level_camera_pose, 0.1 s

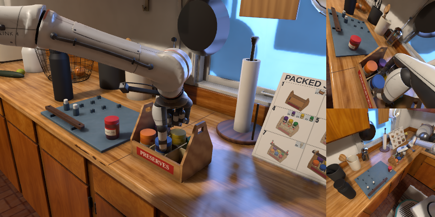R 11 411 743, 0 100 0, 9 0 100, 28, tips 21 33 176, 21 99 178, 9 64 89, -14 61 80, -31 59 72. Base. Camera 495, 1 38 92, 100 -2 0
R503603436500600500509500600028t500500500i500500500m500500500r500500500l500500500 B500500500

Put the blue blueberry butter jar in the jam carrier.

R503603436500600500509500600014t501500500i500499500l501500500
